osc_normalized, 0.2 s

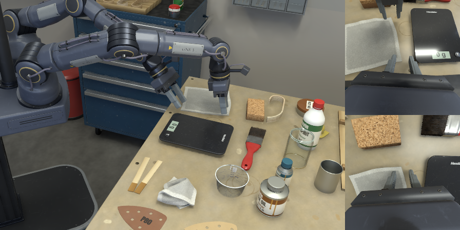R 644 -495 937, 17 -14 -97, -62 -78 0, 35. L 512 -404 938, 41 -51 -75, -78 -62 0, 35. Camera -46 -1422 1657, 38 74 -56, 90 -44 4

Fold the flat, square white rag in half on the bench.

[0.016, 0.000, -0.025, 0.009, 0.003, -0.006, 0.36, 0.015, -0.002, -0.023, 0.003, 0.002, -0.024, 0.36]
